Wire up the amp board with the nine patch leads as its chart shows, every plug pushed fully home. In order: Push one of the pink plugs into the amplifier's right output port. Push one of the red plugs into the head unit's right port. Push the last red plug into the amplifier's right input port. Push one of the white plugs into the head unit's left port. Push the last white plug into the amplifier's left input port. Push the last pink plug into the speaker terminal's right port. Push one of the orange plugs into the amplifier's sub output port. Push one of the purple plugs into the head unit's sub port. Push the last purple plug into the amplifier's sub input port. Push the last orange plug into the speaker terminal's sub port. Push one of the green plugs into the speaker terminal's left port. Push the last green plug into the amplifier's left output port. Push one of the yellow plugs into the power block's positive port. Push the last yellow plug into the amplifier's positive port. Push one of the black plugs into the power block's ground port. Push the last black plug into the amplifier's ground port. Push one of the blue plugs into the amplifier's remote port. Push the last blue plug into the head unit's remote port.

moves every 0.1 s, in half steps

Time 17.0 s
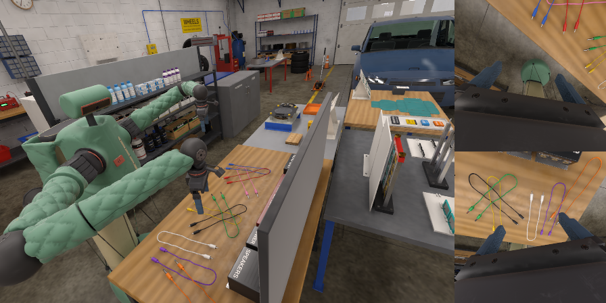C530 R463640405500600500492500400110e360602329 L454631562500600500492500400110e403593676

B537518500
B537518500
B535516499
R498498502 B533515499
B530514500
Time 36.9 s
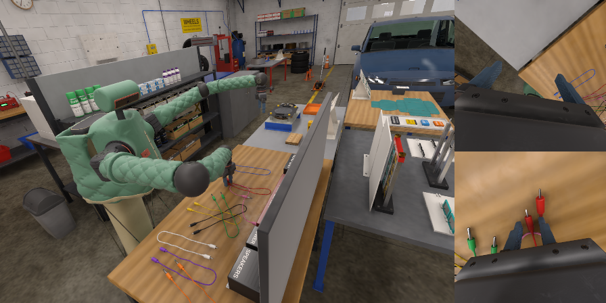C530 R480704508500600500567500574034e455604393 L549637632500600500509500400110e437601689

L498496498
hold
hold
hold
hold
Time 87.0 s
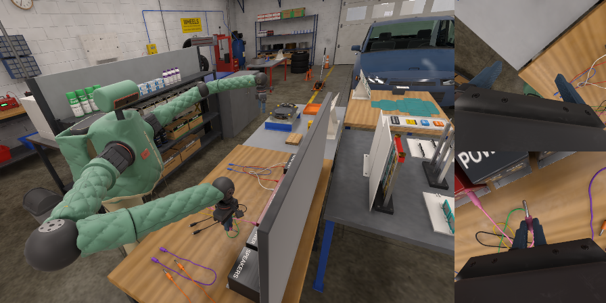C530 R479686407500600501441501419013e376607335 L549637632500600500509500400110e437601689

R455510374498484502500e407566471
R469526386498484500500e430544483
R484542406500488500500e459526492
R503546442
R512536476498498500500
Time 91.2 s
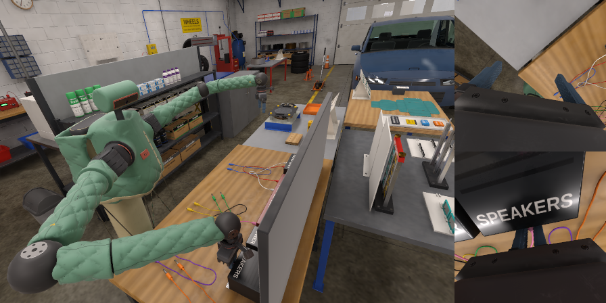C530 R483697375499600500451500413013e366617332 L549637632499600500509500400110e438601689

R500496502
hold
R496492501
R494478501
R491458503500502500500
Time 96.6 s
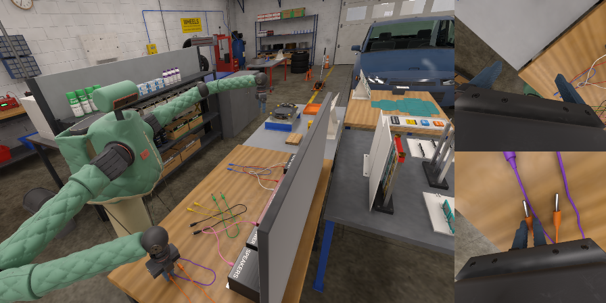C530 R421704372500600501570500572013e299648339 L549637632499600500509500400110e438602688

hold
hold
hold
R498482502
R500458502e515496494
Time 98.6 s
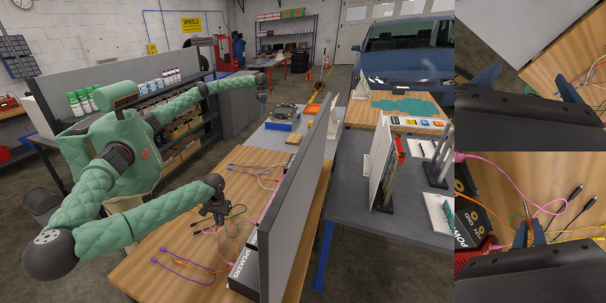C530 R473686418499600500404500529013e379609336 L550637632499600500509500400110e438601689

R581498575502404500500e629464553
R578500573500406500500e619474553
R580500573500406498500e618478561
R580502573502406498500e613486564
R582506571502406498500e613496570
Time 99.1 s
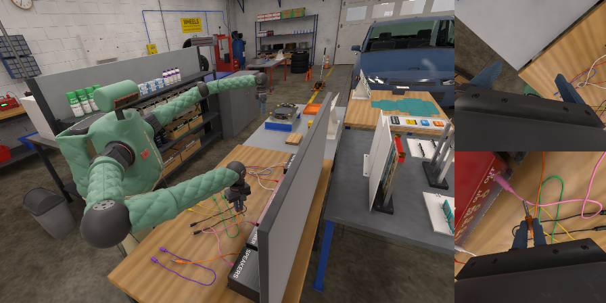C530 R495686437499600500416499445013e409601350 L549637632499600500509500400110e437601689

R580524557500418498500e599510564
R573542540500436498500e584522556
R550548514500462500500e561528540
R527538496e531522519
R509520491
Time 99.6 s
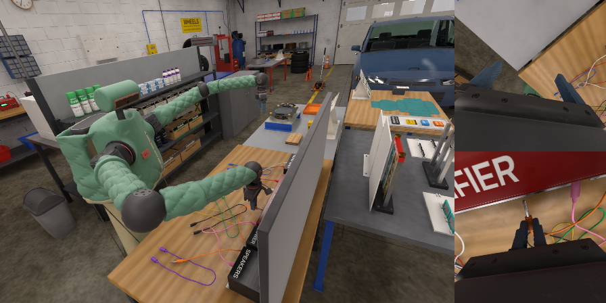C530 R511696446499600500451499413013e425604360 L550637632499600500509500400110e437601689

hold
R498498498500500498500
hold
hold
hold
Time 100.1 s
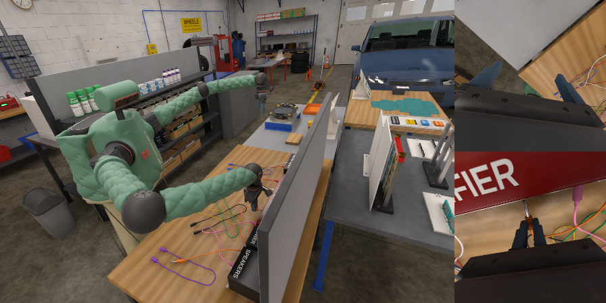C530 R512697446500600500451500413013e425605360 L549637633499600500509500400110e437601689

hold
R497498495
R497498493
hold
hold
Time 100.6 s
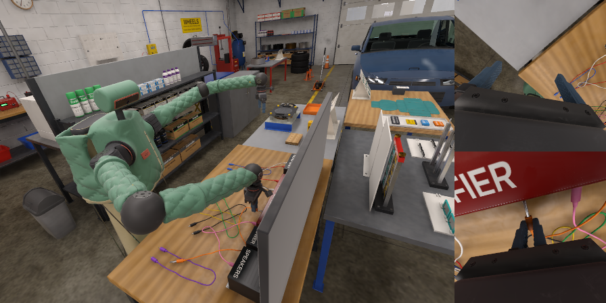C530 R512697445500600500451500413013e425605360 L549637632499600500509500400110e437601689

hold
hold
R503496496
R505496495
R507496495
R507498493
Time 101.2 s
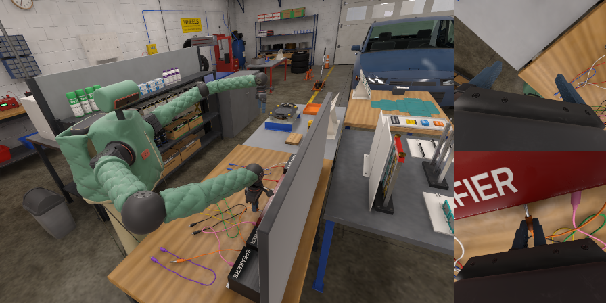C530 R513697445500600500451500413013e425605360 L549637632499600500509500400110e437601689

R507498493
R505498495
hold
hold
hold
R500496498
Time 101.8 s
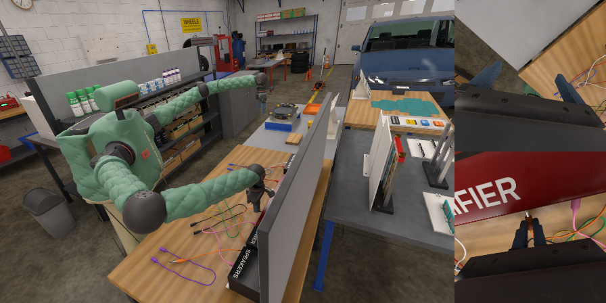C530 R515697444500600500451500413013e426605360 L549637632499600500509500400110e437601689

R503496494
R505498493
R507498493
R507498493
R509498491
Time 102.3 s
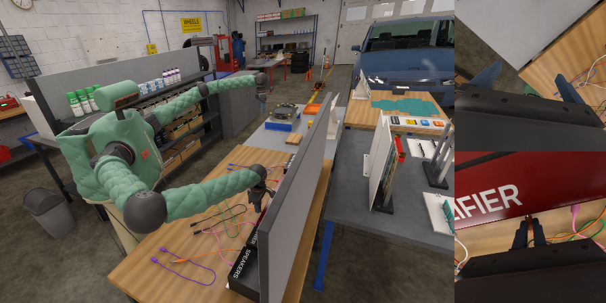C530 R516697443499600500451500413013e426606361 L549637632500600500509500400110e437601689

R509498491
R509498491
R509498491
R509498491
R512498490
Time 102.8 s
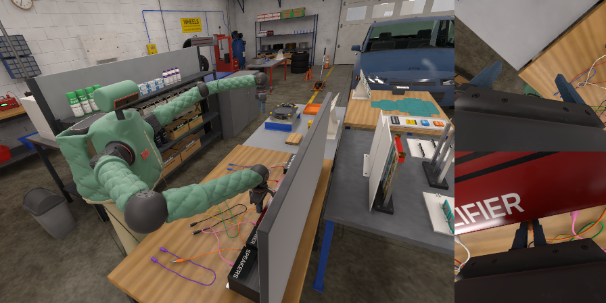C530 R518697442499600500451500413013e427606361 L549637633500600500509500400110e437601689

R516498488
R518498487
R516498488
R512498490
hold
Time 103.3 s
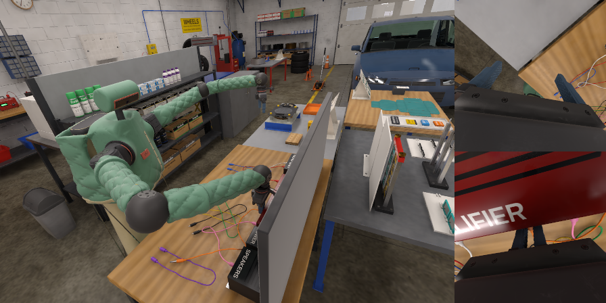C530 R520697441499600500451500413013e427606361 L549637632499600500509500400110e437601689

hold
hold
R503498494
R498498498498500498514
hold
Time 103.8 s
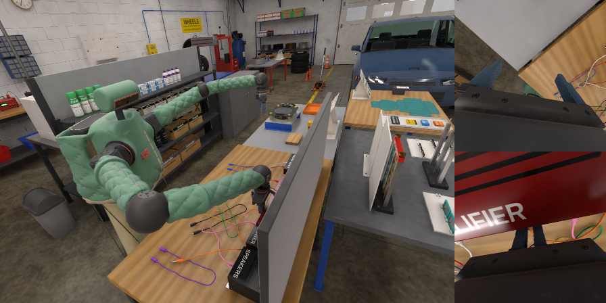C530 R520697441499600500451500413013e427606361 L550637632499600500509500400110e437601689

hold
hold
hold
hold
hold
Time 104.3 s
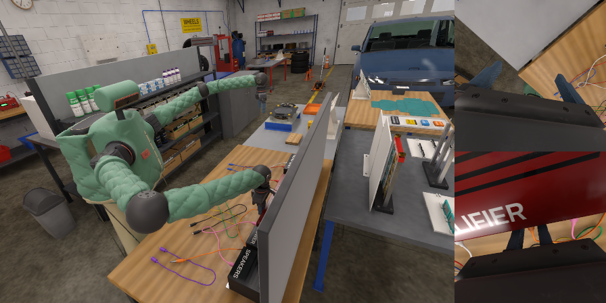C530 R520697441500600500451499413027e427606361 L549637632500600500509500400110e437601689

hold
Re513500510
R496492497 L498490498
R498480500e511486510 L496480497e514484488
R498468500e513476510 L496468497e514472488
R498456500e513466508 L496454497e516464488
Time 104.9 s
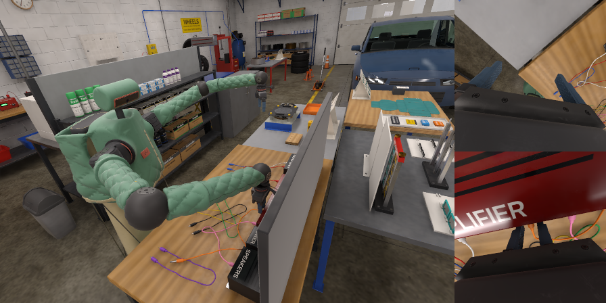C530 R520694441500600500451499413027e427602361 L549634632500600500509500400110e437598689

R496448497e511464508 L496448499e516460488
R498444498e511460508 L498442498e516456486
R498448498e511458508 L498446498e516454486
R498450498e513458510 L498450498e516456486
R498456500e513462510 L498454498e516458488
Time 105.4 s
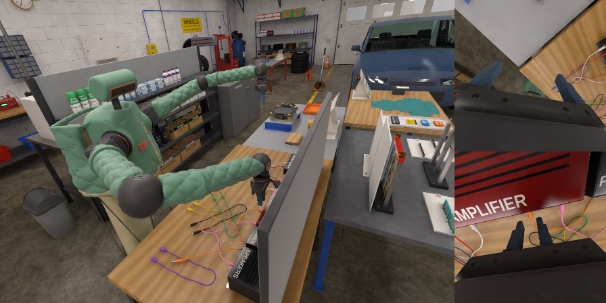C530 R520681441500600500451499413027e427590361 L549621632499600500509500400110e437586689

R498452500e513462508 L496450497e516458488
R496452499e513460508 L496450497e516456488
R496450497e513458508 L496450497e516454488
R496452497e513460510 L496450497e516456486
R498454498e513464510 L496454497e516460486
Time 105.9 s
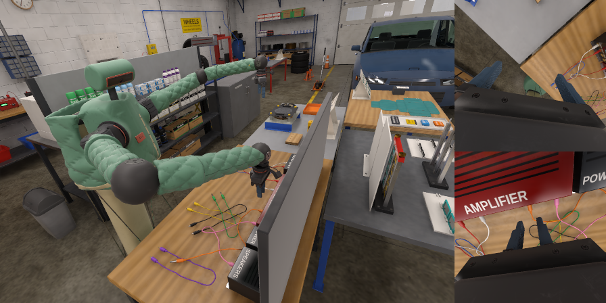C530 R520669441500600500451499413027e427578361 L549609632500600500509500400110e437574689

R498456498e513468510 L498456498e516462486
R498462498e513470510 L498460498e516464486
R498462500e513470510 L498460498e516466486
R498466500e515472510 L496464497e516470488
R496460497e513470508 L496458499e516466488
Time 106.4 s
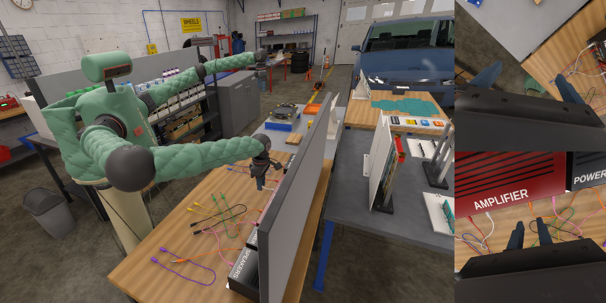C530 R520659441500600500451499413027e427568361 L549599632500600500509500400110e437564689

R496456497e513464508 L496454499e516460488
R496458497e515462510 L496456497e516458486
R496472497e516470513 L496470497e516466486
R498482498e517486511 L496480497e518480487
hold
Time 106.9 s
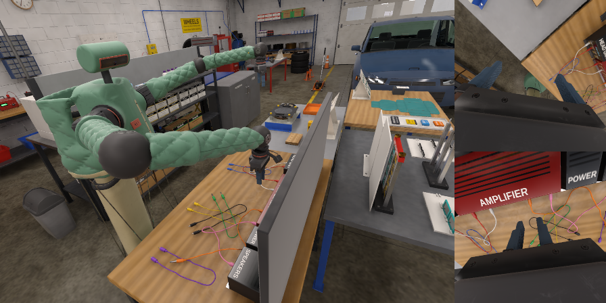C530 R520651441500600500451499413027e427559361 L549591632500600500509500400110e437555689

hold
L498496498
hold
hold
R479500491500514500510
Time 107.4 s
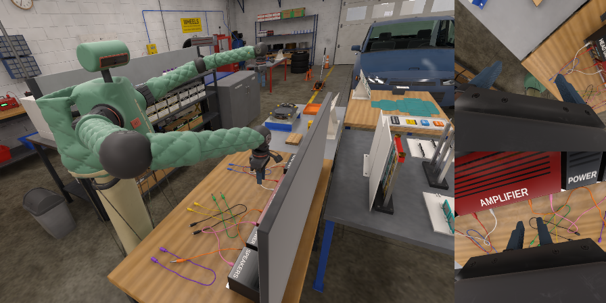C530 R520651441500600500451499413027e427559361 L550591632499600500509500400110e437555689

R460508484500530500500
R430518469500550498500
R405526459502570498500e442512457
R389532448502584500500
R383532447500590502500
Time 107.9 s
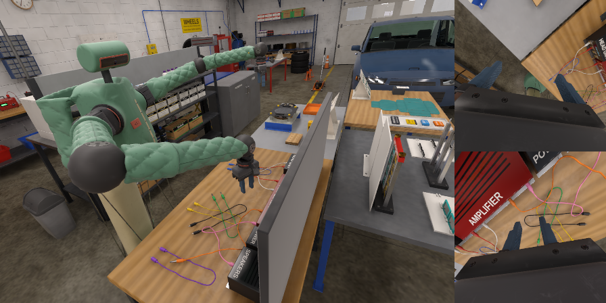C530 R501656433500600500415500448037e412561350 L549591632499600500509500400110e437555689

R377534446500592502500
R376534448500592500500e410530454
R376536448500594500500e402530454
R380534449500594500500e399536460
R380534449500592502500e391538461
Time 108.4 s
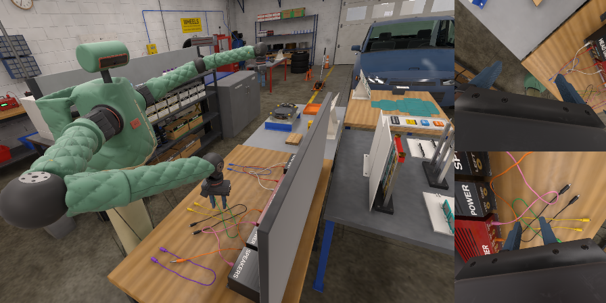C530 R470666419500600500404500529037e382570336 L549591632500600500509500400110e437555689

R378536449500592502500
R380532449500590500500
R378536449500592500500
R378534449500592500500
R380534451500592502500
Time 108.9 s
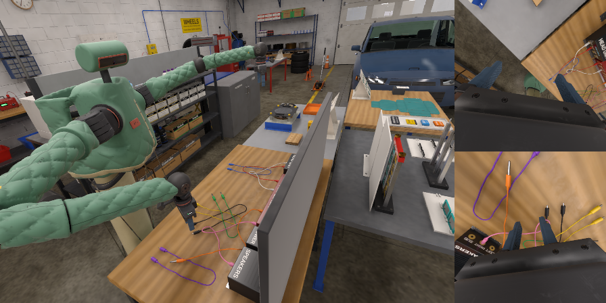C530 R438676406500600500457500590037e344582330 L549590632500600500509500400110e437555689

R378534451500592502500e351540509
R382534451500590502500
R386532454500588500500
R392530455498582500500e365526538
R422520470498560500500e411506527
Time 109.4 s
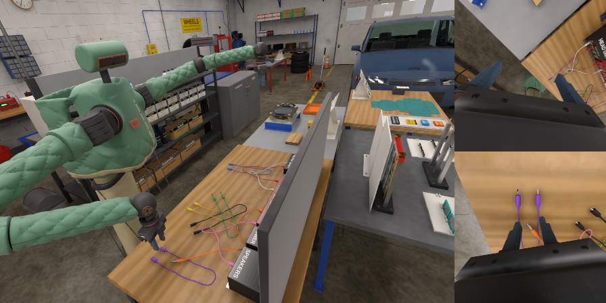C530 R407685393500600500536500593037e300592337 L549590632500600500509500400110e438555689

R448514480500538502500e455490513
R475506490500520502500e491488503
Re509490495
hold
hold
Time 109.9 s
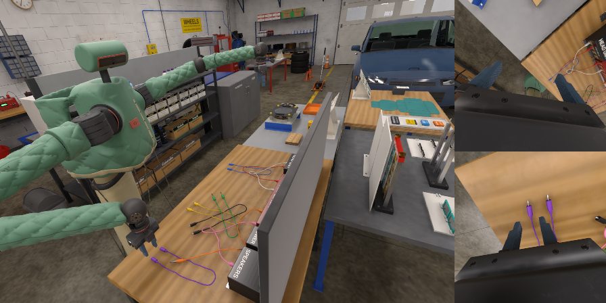C530 R401687391500600500553500585037e293590339 L550591632499600500509500400110e438555688

hold
hold
R497496504
hold
R497498504
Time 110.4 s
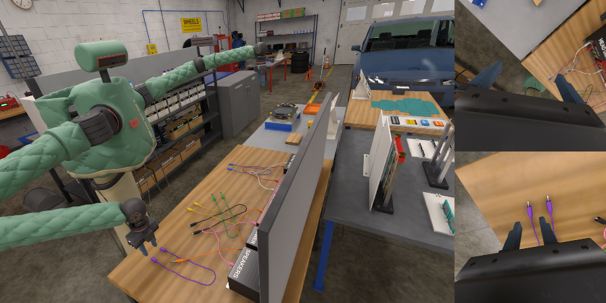C530 R401687391500600500553500585037e293590339 L549590632500600500509500400110e438555688

hold
hold
hold
R498504500500500500497
R500516500500502500500e532488487
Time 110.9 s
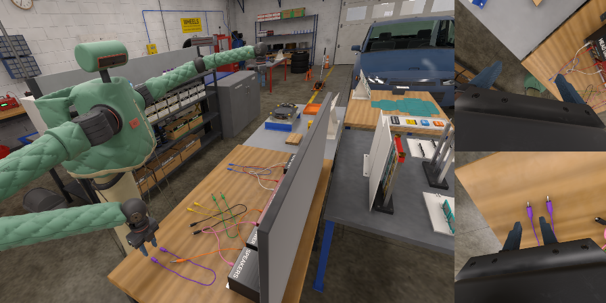C530 R400688391500600500553500585035e293590339 L549591632500600500509500400110e438555689

R500534500500506500500e549478481
R500548500500508500500e560472477
R498554500500506500500e564474478
R498554500500504500500e566482480
R498540500e557488485
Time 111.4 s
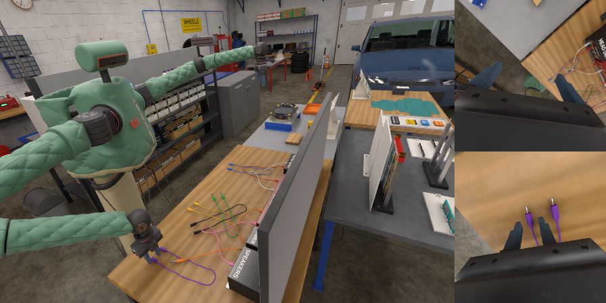C530 R401702391499600500557500582034e305584335 L550591632499600500509500400110e438555688

R498524502e544492489
R498508502
hold
hold
R498498500500500500467
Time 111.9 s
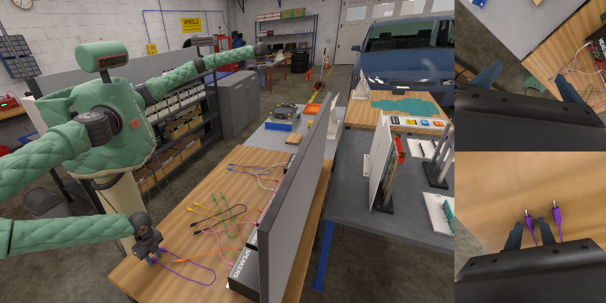C530 R401704391499600500557500582034e309583334 L549590632500600500509500400110e438555689

hold
hold
hold
hold
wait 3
R498480502
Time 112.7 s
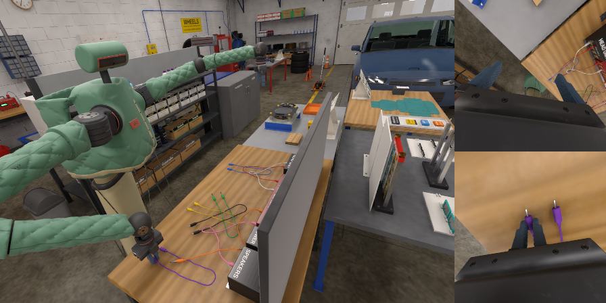C530 R401704391499600500557500582013e309583334 L549591632499600500509500400110e438555689

R500458502
R500428502500498500500
R506404503500496498500e460496512
R517382509498486498500e466500509
R528372513498478498500e489504504
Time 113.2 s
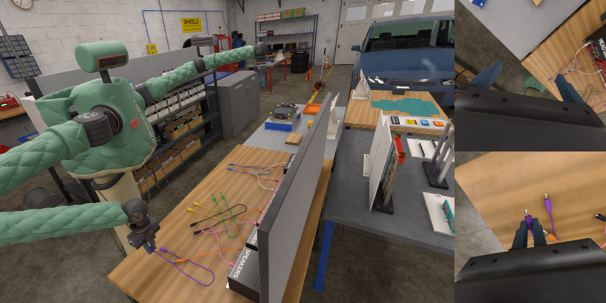C530 R403684391501600500554500584013e298581337 L549590632500600500509500400110e438555689

R538366514498470498500e508508499
R545368513498468498500e523512494
R548368516498466498500e540512488
R546370515498466498500e551504484
R546368517500464498500e560504481
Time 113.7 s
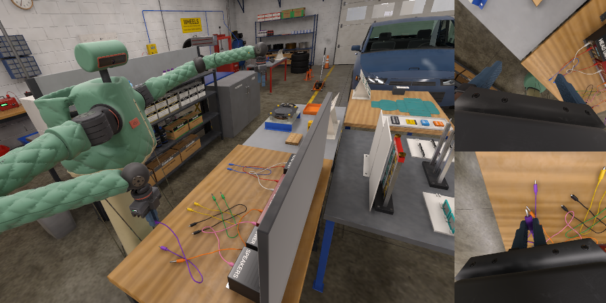C530 R414650395503600499528500596013e301583336 L550591632499600500509500400110e438555688

R546366517501464496500
R548364518501464496500
R548366518500464498500
R548366518500464498500
R548366518501464496500
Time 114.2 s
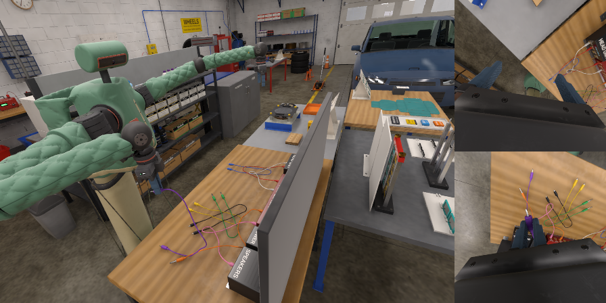C530 R426616399506600501496500600013e317582332 L549591632499600500509500400110e438555689

R548364518501464496500
R546368517501466496500
R546366519501466496500
R545368523500464498500
R549372538500460498500e625450505
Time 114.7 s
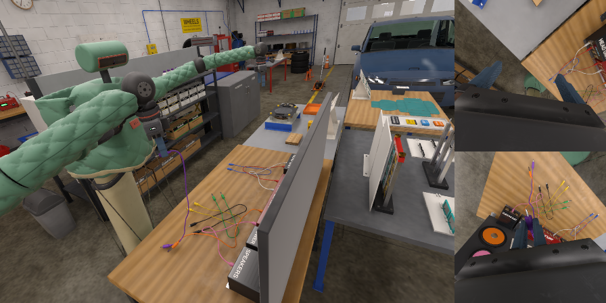C530 R439582403508600503465500594013e341575330 L549591632499600500509500400110e438555689

R552382557500458498500e634440513
R550404585500458500500e640434522
R546432608500456502500e643436530
R539464626498458502500e642444538
R532486632498462502500e637450546
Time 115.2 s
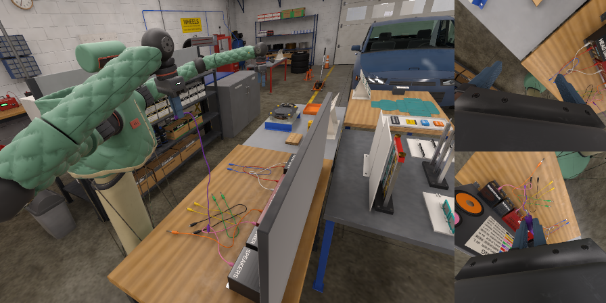C530 R452561425506600506432500573013e375559335 L550591632499600500509500400110e438555689

R528500634497466504500e635454553
R527504636495466503500e640456564
R528506634495466503500e639462572
R528506634498464502500e635466582
R530506634498464502500e632470589
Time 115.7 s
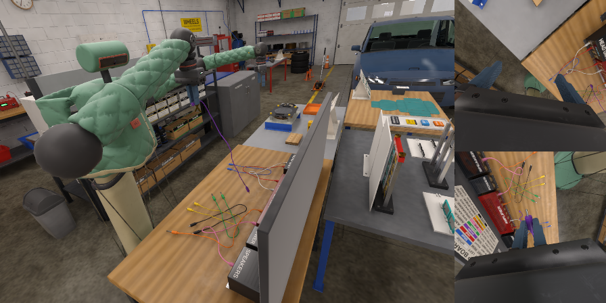C530 R461562461501600502412500548013e409547352 L550591632499600500509500400110e437555689

R528504630496466501500e625472596
R528506630496466501500e621476606
R528508630496466501500e605464607
R537518623496464501500e590460609
R549528615496462499500e586478609
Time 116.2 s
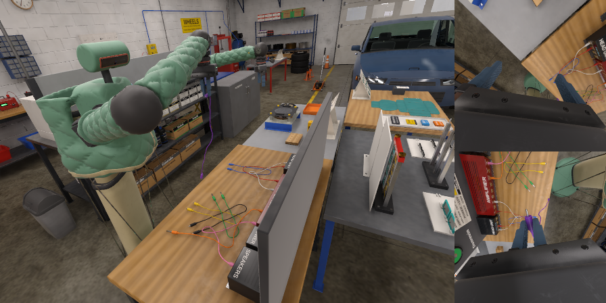C530 R470565496499600497402499518013e437536378 L550591633499600500509500400110e437555689

R564550597494460499500
R577568577494460499500
R587584554494462497500
R591590538494464497500e557554564
R588594530494466497500
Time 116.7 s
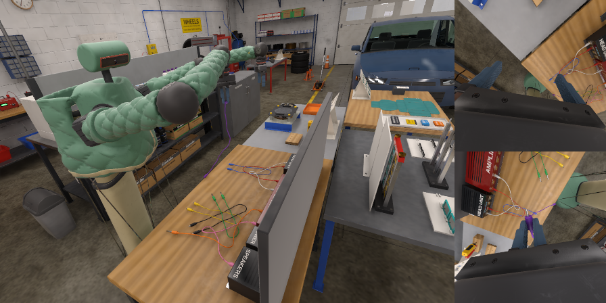C530 R491584516500600491401499483013e455543400 L550591632499600500509500400110e437555689

R589598528496464497500
R585604525497464495500
R581604523499466496500
R578610520500466498500
R576614520502464500500e530570543
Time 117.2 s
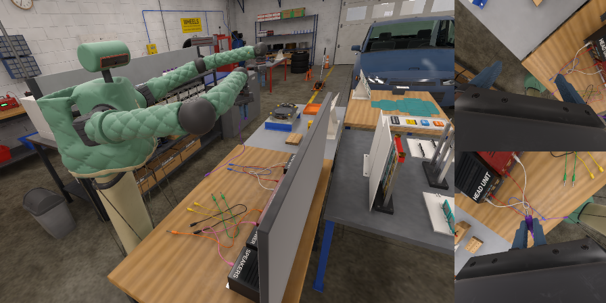C530 R513611524504599489412499453013e465559411 L549591633500600500509500400110e437555689

R570616517504464501500
R564616516506466501500
R558624515508466503500
R556626515508466503500
R555626511508466503500
